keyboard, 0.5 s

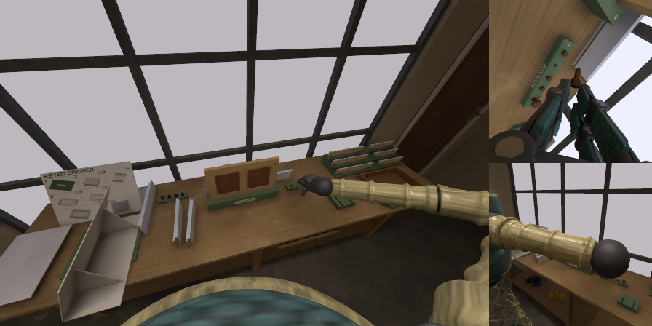R 344 699 649, -1 65 76, -46 -67 58, 13. Base. Head -5 41. Camera 1674, 0 66 76, 100 0 0

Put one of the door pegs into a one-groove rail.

> a46 r2 s23 k5 e21 j20 x13
